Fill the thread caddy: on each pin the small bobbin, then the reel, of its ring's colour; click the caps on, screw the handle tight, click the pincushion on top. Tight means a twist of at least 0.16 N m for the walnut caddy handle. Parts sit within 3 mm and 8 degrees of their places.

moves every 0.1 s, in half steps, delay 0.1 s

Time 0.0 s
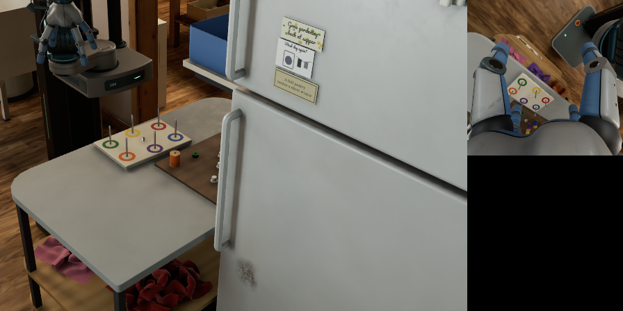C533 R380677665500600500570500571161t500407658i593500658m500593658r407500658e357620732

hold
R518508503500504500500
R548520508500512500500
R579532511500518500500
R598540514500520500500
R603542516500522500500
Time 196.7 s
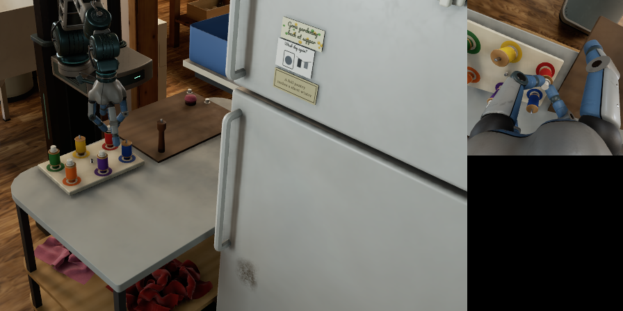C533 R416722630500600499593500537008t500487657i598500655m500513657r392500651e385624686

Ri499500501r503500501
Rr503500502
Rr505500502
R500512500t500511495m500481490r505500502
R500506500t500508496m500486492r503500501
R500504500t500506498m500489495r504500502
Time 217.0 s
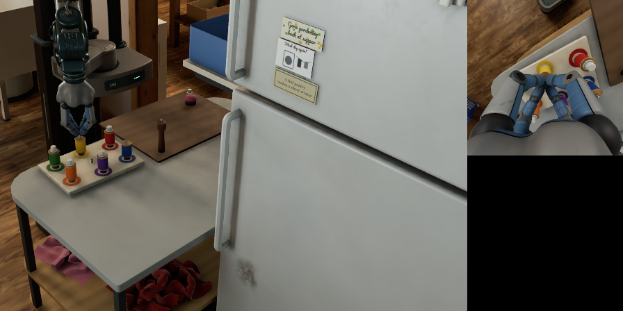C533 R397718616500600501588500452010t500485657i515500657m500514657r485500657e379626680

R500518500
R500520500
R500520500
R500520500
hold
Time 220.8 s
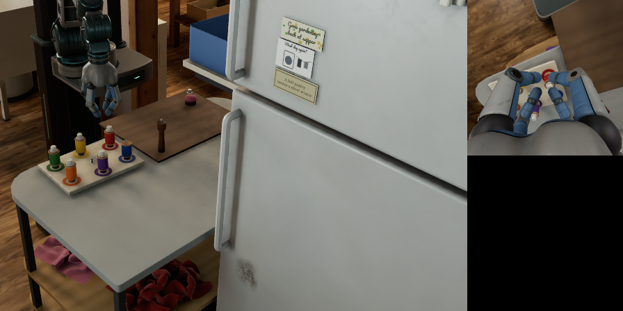C533 R413711642499600500594500467026t500478658i522500658m500522657r477500658e379619701

R559508593503482499500
R559506593503482499500
R559506593502484501500
R559506593502484501500
R559508593502482501500
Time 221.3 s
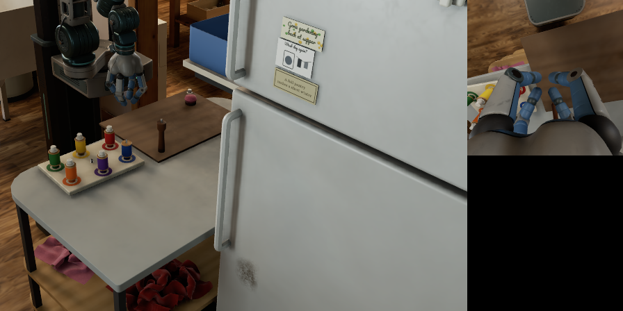C533 R428713666499600500598500482026t500478658i522500658m500522657r477500658e379618709

R557508592501482498500
R557508592501482498500
R559506593503482499500
R559506593502482501500
R557508592502484501500
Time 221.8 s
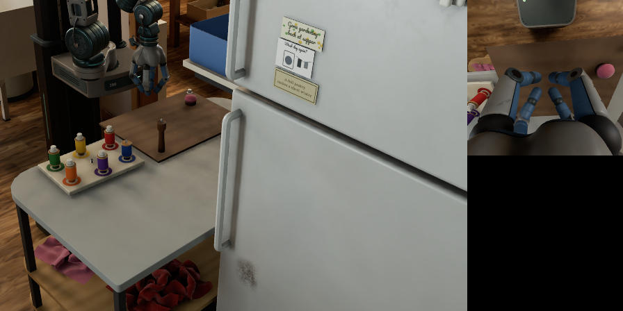C533 R444715691500600500600500498026t500478658i522500658m500522657r477500658e383618711

R557508592503484499500
R559508593503482499500
R559506593500482500500
R557506592500482500500
R556508590501484498500
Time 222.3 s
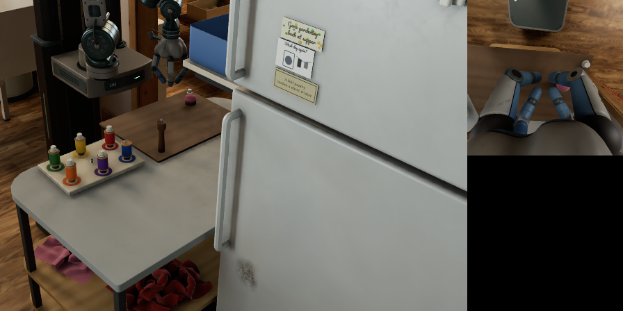C533 R457717713499600500599501512026t500478658i522500658m500522657r477500658e394618711

R552510584503484499500
R545514573503486499500
R536518558501488498500
R524522539
R511526517
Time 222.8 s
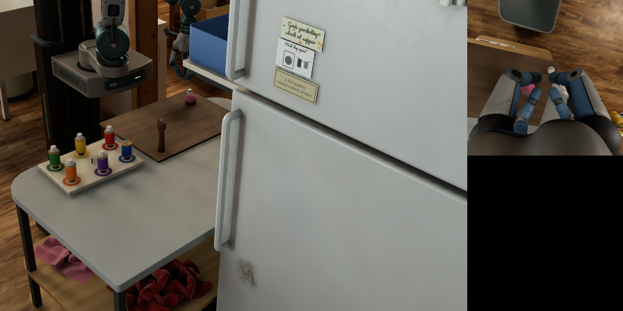C533 R471721735500600500596500526026t500478658i522500658m500522657r477500658e413618717

R503524503
hold
R500504500500498500500
hold
R501500498
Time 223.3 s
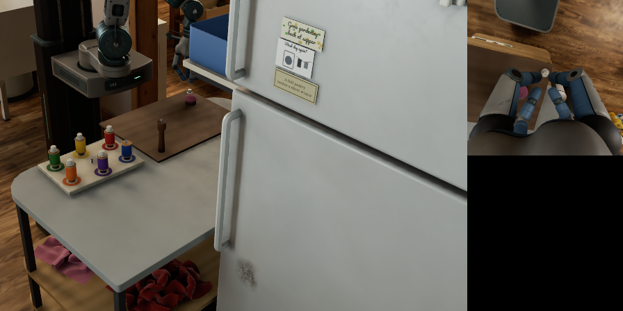C533 R471725736500600500596500527026t500478658i522500658m500522657r477500658e415618718

hold
hold
R500518500
R501538498
R501548498e530510505
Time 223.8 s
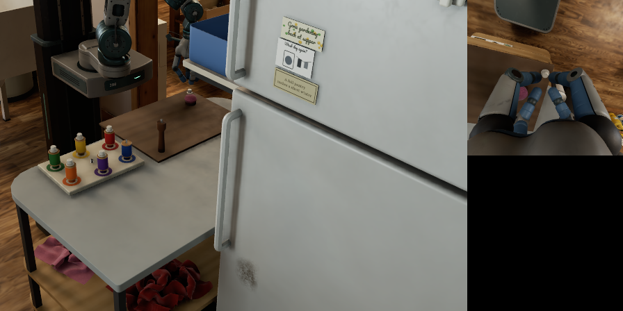C533 R472729736500600500596500527026t500478658i522500658m500522657r477500658e417619719

R501546498e528510504
R500536500e524510505
R500526500
R500512500
hold
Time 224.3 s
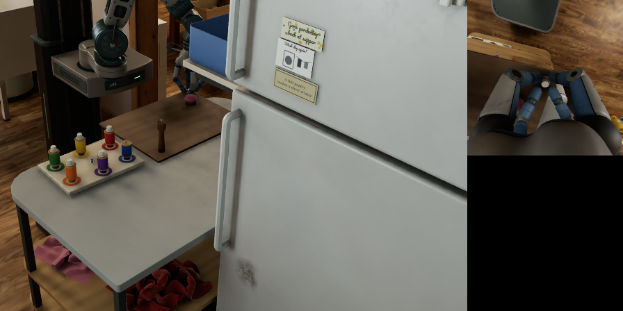C533 R472737735500600500596500527026t500478658i522500658m500522657r477500658e423621720

R500500500
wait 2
Rt500506500i494500500m500496501r506500500
Rm500496501
Rt500506500i494500500m500495500r506500500
Rt500506499i494500499m500494499r506500499
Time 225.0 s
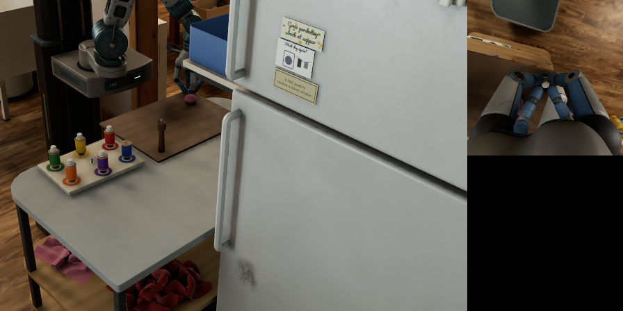C533 R472737735500600500596500527017t500483658i517500658m500519658r482500658e423621720

Rt500506500i494500500m500494500r506500500
Rt500502500i499500500m500497500r501500500
Rt500503498i495500497m500495497r505500497
Rt500506496i490500494m500490494r510500494
Rt500508495i488500493m500489493r512500493
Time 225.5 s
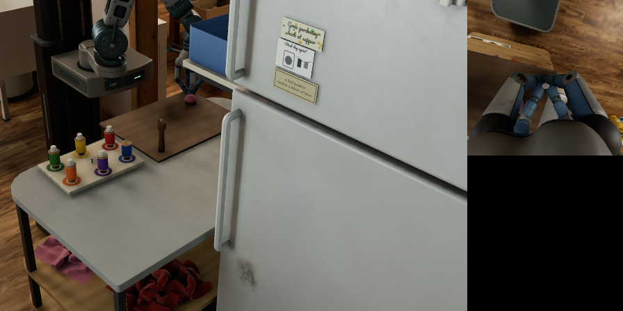C533 R472737735500600500596500527011t500486658i515500658m500516658r485500658e423621720

Rt500507496i489500494r511500494
R499490497
R497470492t500506497i490500495r510500495
R491456473
R483450444
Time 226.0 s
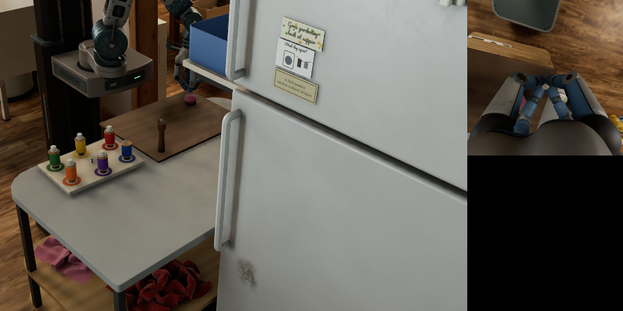C533 R471732733500600500596500527010t500487657i514500657m500516657r485500657e418619718

R475454420
R469462407500502500500
R469470402
R469472402
R469472402
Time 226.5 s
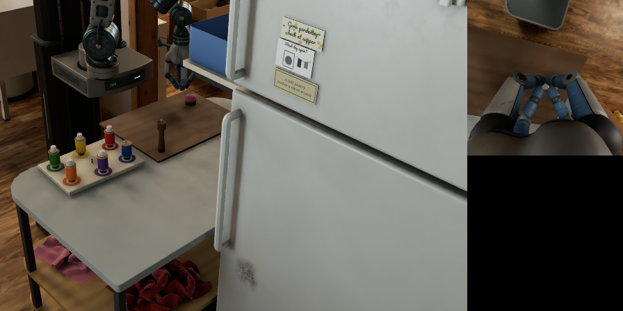C533 R463722709501600500596499526010t500487657i514500657m500516657r485500657e402618710

R467472402
R467472400
R467474400499502502500
R469476401
R469476401
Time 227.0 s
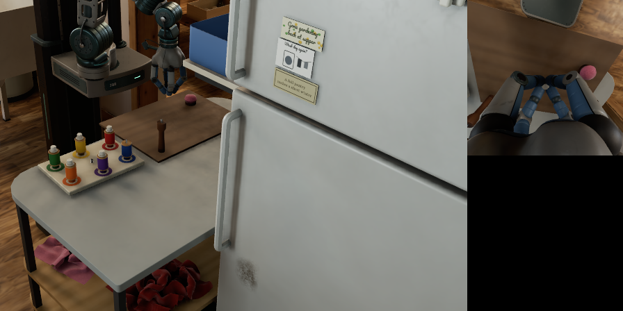C533 R455715683500600501597500526010t500487657i514500657m500516657r485500657e394618707

R467478400
R467480400
R467482400
R468484398
R468486398
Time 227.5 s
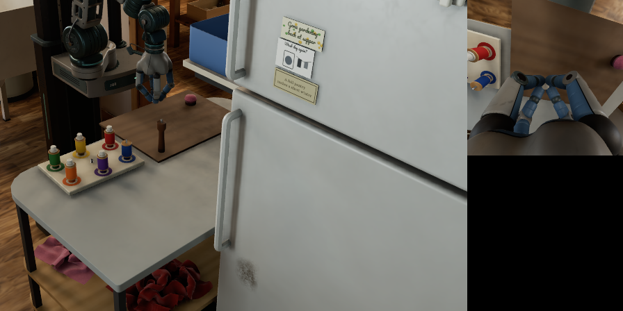C533 R446709657500600501597500526010t500487657i514500657m500516657r485500657e394619699

R467490400
R467492400498502499500
R466496397
R466502397
R467508400
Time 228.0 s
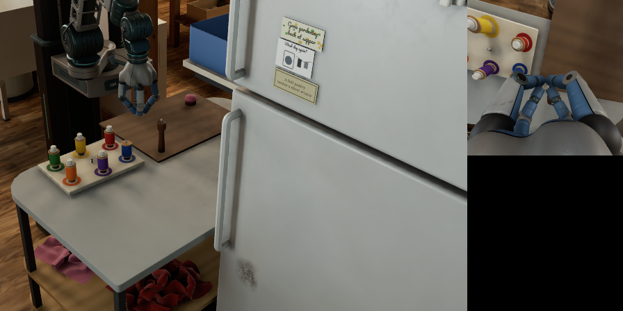C533 R437708630500600501597500525010t500487657i514500657m500516657r485500657e397624686

R473514413
R479520432i490501495r510501495
R488526457i490501495r510501495
R496530481i490501495r510501495e500516483
R501524496i490501495r510501495e498510493
